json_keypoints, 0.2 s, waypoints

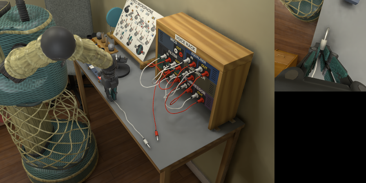R 490 -92 818, -1 1 -100, 76 65 0, 13. Camera 834 -1209 1827, -13 75 -65, 99 15 -3
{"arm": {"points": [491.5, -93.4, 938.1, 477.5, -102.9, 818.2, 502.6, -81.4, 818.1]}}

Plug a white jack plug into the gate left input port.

{"arm": {"points": [491.0, -93.5, 939.9, 481.4, -99.1, 820.0, 496.9, -85.8, 819.9]}}
